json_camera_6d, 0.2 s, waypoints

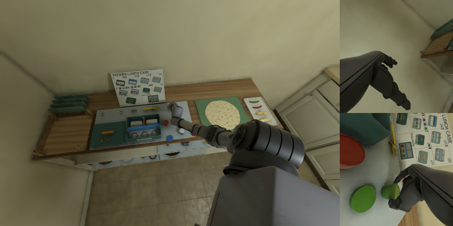R 41 -21 1058, 37 19 91, -72 -56 41, 24, tips 14 19 124, 23 73 125, 5 43 71, -11 40 63, -27 38 57. L -310 486 475, -60 43 68, 77 56 32, 96, tips 15 12 123, 26 -105 124, 5 -106 125, -16 -106 122, -40 -102 103. Base. Camera 953, 0 -51 -86
{"right": {"position": [0.041, -0.021, 1.058], "rotation": [-0.586, 0.807, 0.073, -0.719, -0.559, 0.413], "gripper": 0.024, "thumb": [0.014, 0.019, 0.124], "index": [0.023, 0.073, 0.125], "middle": [0.005, 0.043, 0.071], "ring": [-0.011, 0.040, 0.063], "little": [-0.027, 0.038, 0.057]}, "left": {"position": [-0.310, 0.486, 0.475], "rotation": [0.243, -0.706, 0.665, 0.765, 0.561, 0.316], "gripper": 0.096, "thumb": [0.015, 0.012, 0.123], "index": [0.026, -0.105, 0.124], "middle": [0.005, -0.106, 0.125], "ring": [-0.016, -0.106, 0.122], "little": [-0.040, -0.102, 0.103]}, "base": [0.000, 0.000, 0.000]}

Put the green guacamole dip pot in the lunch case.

{"right": {"position": [0.041, -0.031, 1.042], "rotation": [-0.577, 0.814, 0.069, -0.728, -0.551, 0.408], "gripper": 0.009, "thumb": [0.016, 0.033, 0.122], "index": [0.022, 0.059, 0.122], "middle": [0.005, 0.043, 0.069], "ring": [-0.011, 0.040, 0.060], "little": [-0.027, 0.038, 0.055]}, "left": {"position": [-0.310, 0.486, 0.475], "rotation": [0.243, -0.706, 0.665, 0.765, 0.561, 0.316], "gripper": 0.096, "thumb": [0.015, 0.012, 0.123], "index": [0.026, -0.105, 0.124], "middle": [0.005, -0.106, 0.125], "ring": [-0.016, -0.106, 0.122], "little": [-0.040, -0.102, 0.103]}, "base": [0.000, 0.000, 0.000]}
